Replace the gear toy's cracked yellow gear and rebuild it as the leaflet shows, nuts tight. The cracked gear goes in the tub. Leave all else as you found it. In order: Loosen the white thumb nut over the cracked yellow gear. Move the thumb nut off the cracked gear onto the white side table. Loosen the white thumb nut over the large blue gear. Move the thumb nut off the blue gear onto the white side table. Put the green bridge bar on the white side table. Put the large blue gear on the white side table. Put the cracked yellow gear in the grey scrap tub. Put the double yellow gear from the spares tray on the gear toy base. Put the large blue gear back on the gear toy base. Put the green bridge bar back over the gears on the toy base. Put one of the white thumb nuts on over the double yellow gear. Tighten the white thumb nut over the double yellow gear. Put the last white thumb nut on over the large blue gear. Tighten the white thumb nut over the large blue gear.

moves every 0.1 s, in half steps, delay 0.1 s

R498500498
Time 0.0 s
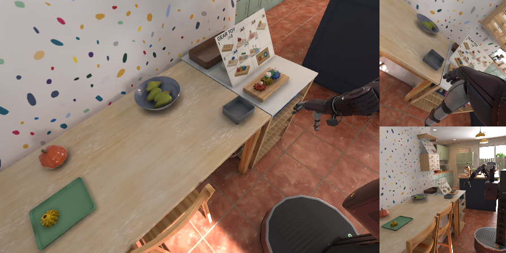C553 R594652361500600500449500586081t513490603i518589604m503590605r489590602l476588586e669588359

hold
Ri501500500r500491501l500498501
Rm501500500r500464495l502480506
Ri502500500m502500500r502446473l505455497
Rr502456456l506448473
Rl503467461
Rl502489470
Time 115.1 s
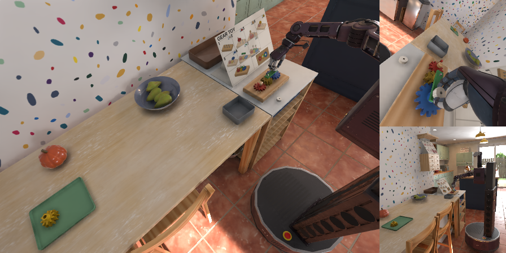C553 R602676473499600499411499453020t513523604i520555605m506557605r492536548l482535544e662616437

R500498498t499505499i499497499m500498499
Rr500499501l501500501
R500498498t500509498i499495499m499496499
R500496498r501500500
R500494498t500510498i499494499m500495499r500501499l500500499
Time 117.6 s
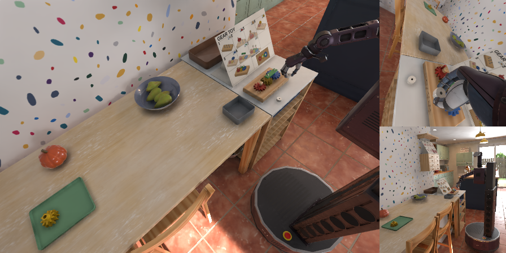C553 R612673450500600500400500507020t513523604i520555606m505556605r491536547l482535543e694607429

R508560475500536500500
R507556481500534500500
R505554488500532502500
R501554492500530502500
R500550494502528500500
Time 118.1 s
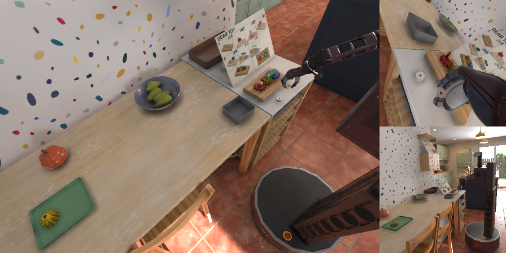C553 R615688445500600499407500536020t513523604i520555606m505556605r491536547l482535543e696614428

R500544496502526500500e490532497
R500532498500520500500
R500516500500510500500
hold
R500500498
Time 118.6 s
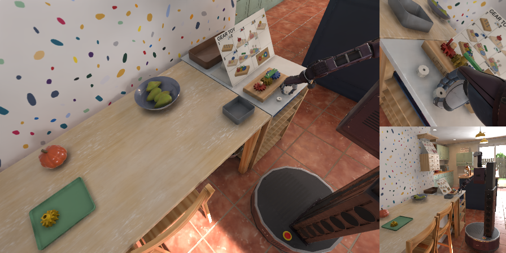C553 R615697444499600500415500553020t513523604i520555606m505556605r491536547l482535543e694621427

hold
Rt500508498m500497499
Rt500503499i500498499m500499499
Rt500499500i500501500m500501500
Rt500497500i500503500m500503500
R498498498t500496500i500505500m500505500
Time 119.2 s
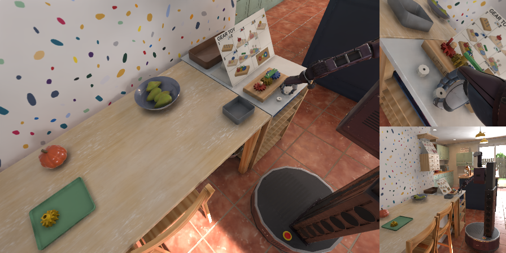C553 R615698444500600500415500553022t513522604i520555606m505557605r491536547l482535543e694621427

R498482498500502500500t500493500i500509500m500508500r500500502l501499502
R498460498500506500500t500495500i500507500m500504501r500498505l500499504
R496438504500510500500i500504500r500499503
R491422509502512500500r500498505
R482412522500516498500r500499504l501499503
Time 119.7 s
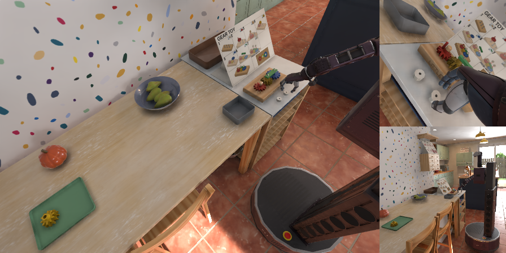C553 R615691444499600500417499556036t513515605i520564606m505564606r491535551l482534546e695618427

R471406535500518498500r500499503
R454422552500518500500r500500502
R441446569500520500500i500499500l500500501e442482531
R434472580500518500500l500500501e428492532
R436488579500518500500e424498528
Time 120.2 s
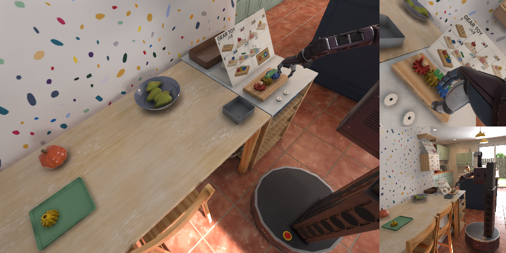C553 R606671455500600500427500568036t513515605i520564606m505563606r492534555l482532549e689612431

R454508556502514500500e439504519
R474520530502510500500e463512509
R491518511
hold
R500500498
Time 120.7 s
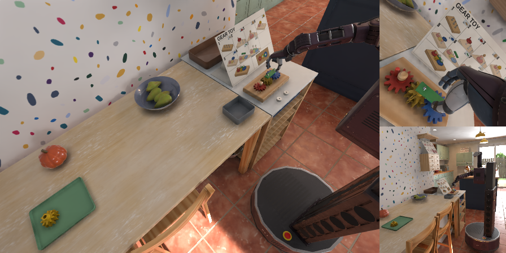C553 R596673468500600500434500575036t513515605i520563606m505563606r492534555l482532550e676613435

hold
hold
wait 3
R500514498t500502500i500499500m500499500
R498528498
R498532498500498500500
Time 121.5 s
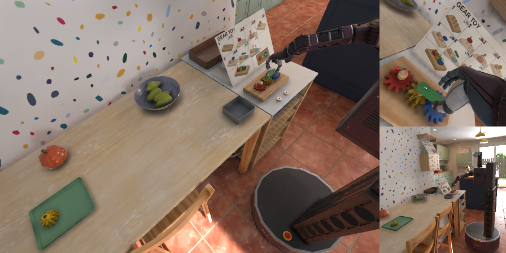C553 R596675468500600500434500575035t513516605i520563606m505563606r492534555l482532550e676614435

R498526496
R500516496
hold
R500500498
Rt500505500i500494500m500494500
hold
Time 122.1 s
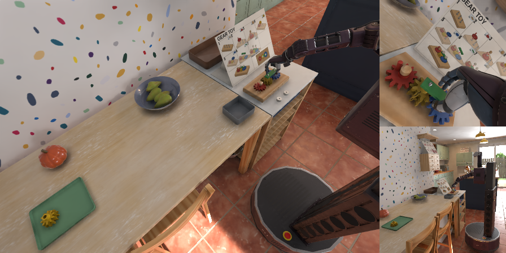C553 R596680468500600500434500575033t513517605i520562606m505562606r492534555l482532550e675617435

Rt500505500i500493500m500494500
Rt500505500m500496500
Rt500502499i500497499m500498499
Rt500506498i499496498m500496498r500500498l500501499
Rt501511497i499494498m500494497l501500498
Rr500500497
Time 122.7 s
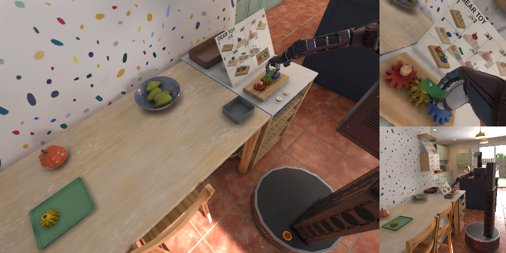C553 R596680468500600500434500575021t513522604i520555605m505556605r492534555l482533549e675617435

Rl501500498
Ri499494498r500500498l501500498
Rr500500498
Rr500500498l500500498
hold
Ri500494499r500500498l500500498
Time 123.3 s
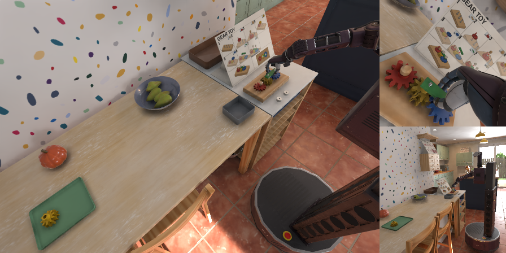C553 R596680468500600500434500575020t513523604i520555605m506555605r492534551l483533546e675617435

R500488498
R500472498
R512460495r500501498l500501499
R535460489
R565472483
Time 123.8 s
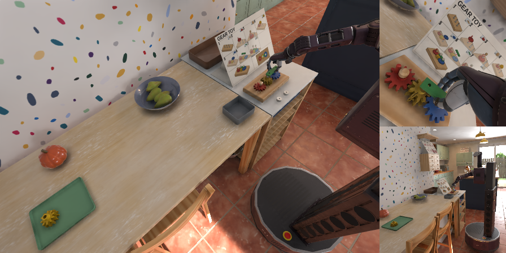C553 R598674467500600500434500575020t513523604i520555605m506555605r492534548l482533544e676615435

R589486479
R600500476
R602508476
R594528476
R579556480
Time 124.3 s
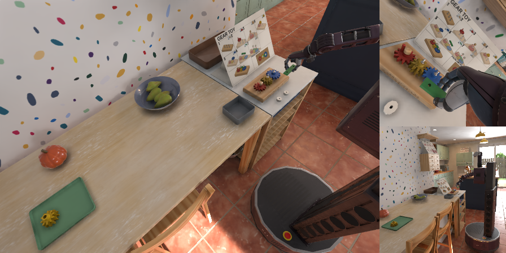C553 R621673462500600500434499575020t513523604i520555605m506555605r492534548l482534543e697611427

R559574485500502500500
R539576491e511514489
R523568492
R510560495
R504552498
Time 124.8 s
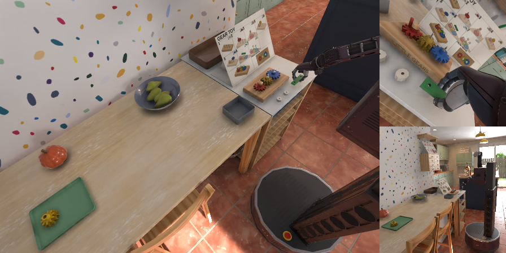C553 R633690460499600500434499575020t513523604i520555605m506555605r492534548l482534543e704614422

R500542498
R500528498
R498514498
hold
hold
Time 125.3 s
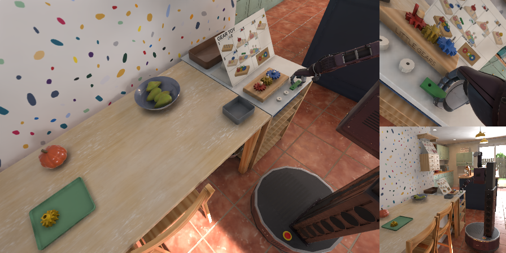C553 R633698459499600500434499575020t513523604i520555605m506555605r492534548l482534543e702618423

hold
hold
R498498500
R498498502
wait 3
Rt501506499i499497500m500498500
Rt501500500i500499500m500499500
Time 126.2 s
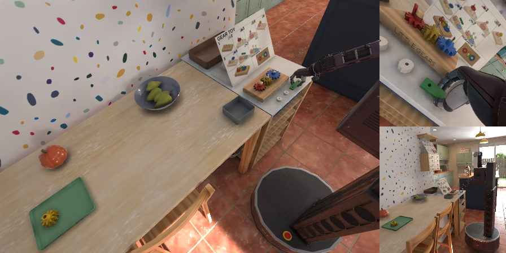C553 R633698460500600500434499575020t513523604i520555605m506555605r492534548l482534543e702618423

R500500498500498500500t500498500i500502500m500502500
R500498498t500496500i500504500m500504500
R500482498t500493500i500509500m500508500r500500502l500500501
R498464498i500507500l501498502
R496446500t500497500r500499505l500499504
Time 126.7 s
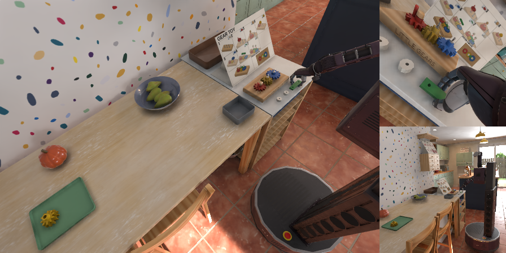C553 R633697460499600500434499575029t513518604i520560606m506560605r492534548l482534543e702618423

R490432503500502498500r500499503
R478418506
R467412511r500500502l500500501
R449418520l500500501
R432432528l500500501e455480534
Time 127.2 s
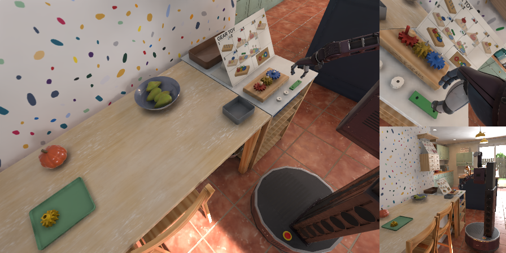C553 R629680461500600500435500576036t513515604i520564606m506564605r492533553l482533547e704612423

R416458533r500500502l501500501
R409480536l501500501
R409494536l500500502
R418500533l500500501
R445512521l500500501
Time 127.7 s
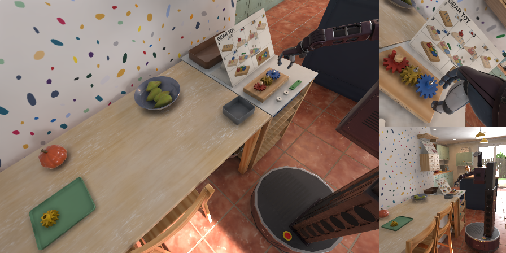C553 R609670470500600500434501575036t513515604i520564606m506564605r492533555l482533549e687610432

R473520508
R492516501
hold
hold
hold
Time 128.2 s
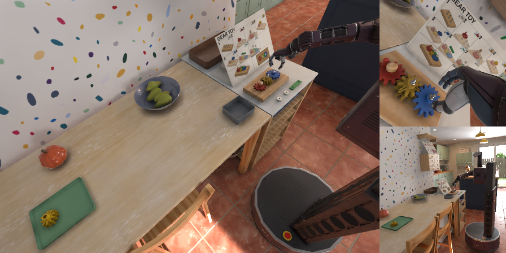C553 R602673473500600500434500576036t513515604i520564606m506564605r492533555l482533550e679613435

hold
hold
hold
R500498496
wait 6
R498510498t500503500i499497500m499498500
R498522498t500508499i499495499m499496499r500501498l500501499
R500534498t500502500i500498500m500498500r499500500l500501500
R500540498t499499500i500501500
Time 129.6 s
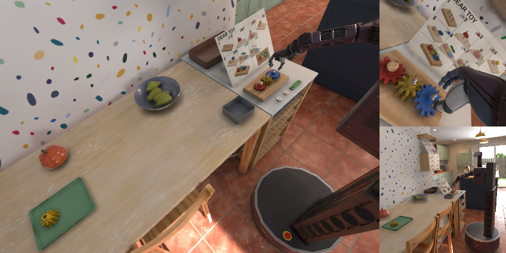C553 R602675473500600500434500575031t513518604i520561605m505562605r492534555l482533550e679614434

R500536498m500501500r500500501l500500501
R500526498i500501500m500501500
Rt500499500
hold
hold
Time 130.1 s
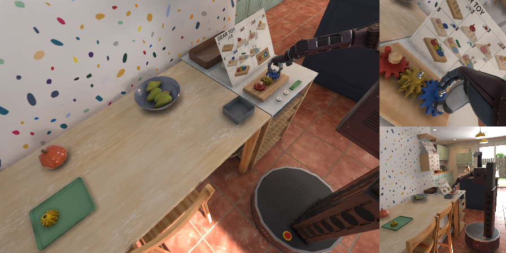C553 R602683473500600500434500575033t512517604i520562605m505562605r492534555l482533550e678617434

Rt500505500i500495500m500490500
R500500498
Ri500494500m500495500
Rt500504500i500494500m500497500
Rt500499500i500499500m500499500
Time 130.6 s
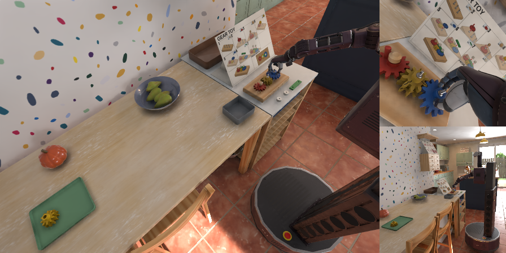C553 R602683473500600500434500575022t513521604i520556606m505555605r492534555l482533550e678618434

Rt500504499i500499499m500497499r500500499l500500499
Rt501508498i499498499m500496498r500500497l500500498
Rl501500498
Ri500497499m500495498l501500498
Ri500496499r500500498l501500498
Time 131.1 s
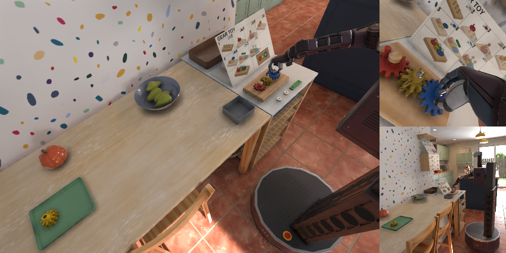C553 R602683473500600500434500575019t513523604i519555605m506553605r492534553l482533548e678618434

Rr500500498
Rr500500498l500500498
hold
R498496498t500508498r500500498l500500498
R498480498r500500498
R500460498l500501498
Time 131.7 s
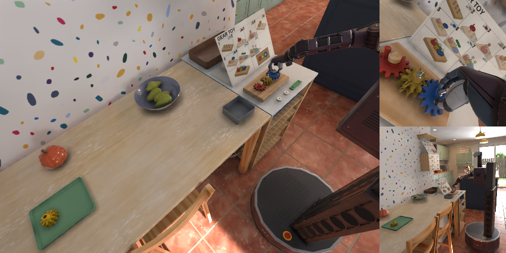C553 R602683473500600500434500575018t513523604i520554605m506553605r492534550l482533545e677618434

R500442498t500509498m499495498r500501498e510466503
R502432498t501510498i499496499m499494498
R508432503t501511497i499495499l500501499
R519440512r499501499
R547462532m500494498
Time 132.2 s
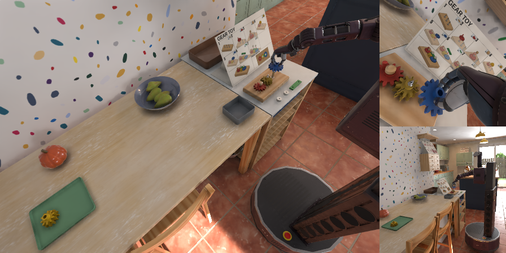C553 R603668473500600500434500575018t513523604i520554605m505553605r492535547l482535543e680611435

R570484548i499494498r499501500
R585502557
R585516557
R574540550
R560564541
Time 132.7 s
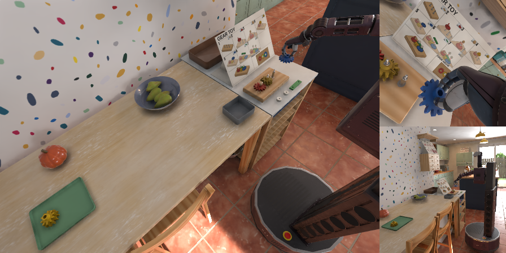C553 R621667486500600500434500575017t513523604i519554605m505552605r491535547l482535543e689609431

R540574529
R526572518e486524503
R515564507
R506556502
R500546498
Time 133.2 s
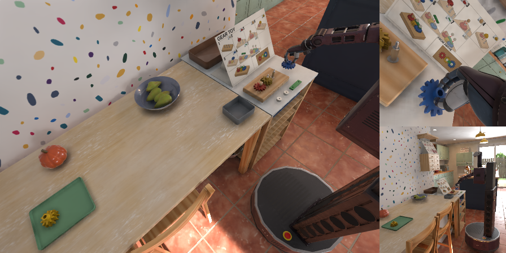C553 R629685492500600500434500575017t513523604i519554605m505552605r491535547l482535543e688615431

R500536500
R500520498t500511497i500495499r500501499
hold
hold
R500498498
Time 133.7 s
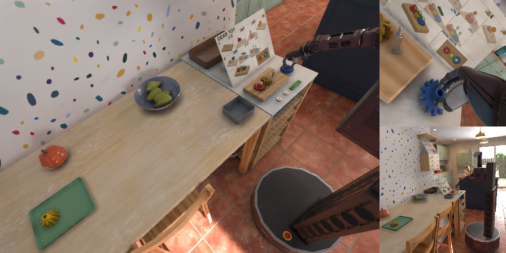C553 R629691492500600500434500575017t512523604i520554605m505552605r491536547l482535543e686618431

hold
Rt500505499i499497499m500497499
Rt501500500i499500500m500500501
Rt500498500i500502500m500502500
R498498498500498500500t500496500i500505500m500504500
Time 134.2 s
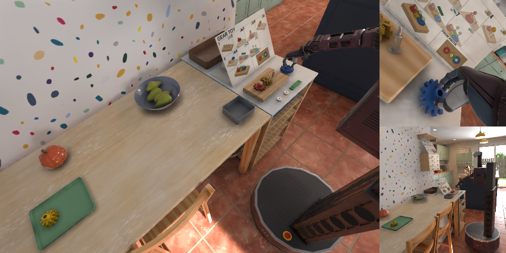C553 R629691492500600500434500575019t512522604i520554605m505553606r491536547l482535543e686618431

R498488498t500492500i501509500m500511499r500500501l500500501
R498468498i500508500r500497503l500500503
R496444494t500496500i500505500r500499504l500499503
R487426487500502500500m500502500r500498504l501498505
R470422472r500500505
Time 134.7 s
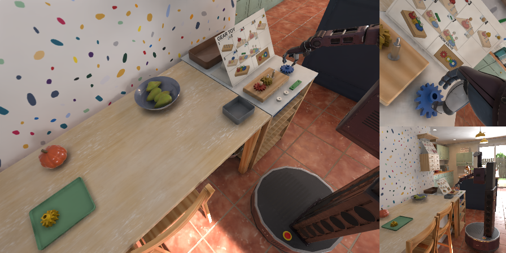C553 R628684492500600500434500575037t512514604i520564605m505564605r491534550l481535546e687616431

R446426458
R427442444e489476509
R412466433r500500502l500500501
R408488429
R404498426
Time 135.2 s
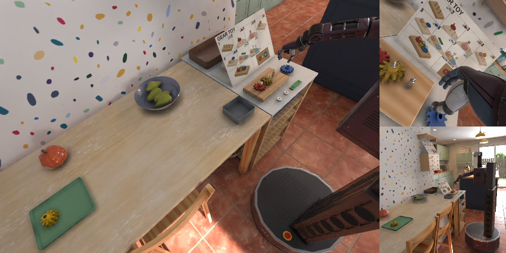C553 R613670480500600500434500576037t512514604i520564605m505564605r491534555l482533549e687610432

R406500427
R410498431e445510515
R427506444e447506512
R455516464
R480518482
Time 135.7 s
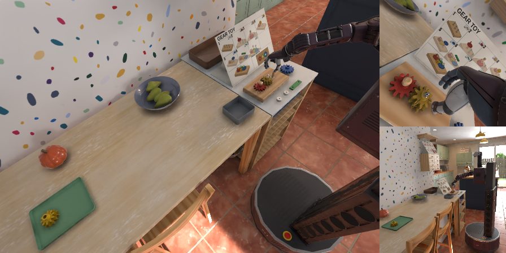C553 R592671464500600500435500576037t512514604i520564605m505564605r491534555l482533550e674612436

R493512493
hold
hold
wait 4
R500510498t501503500i500499500m500499500
R500522498t501508500i499496500m500497500r500500498l500500499
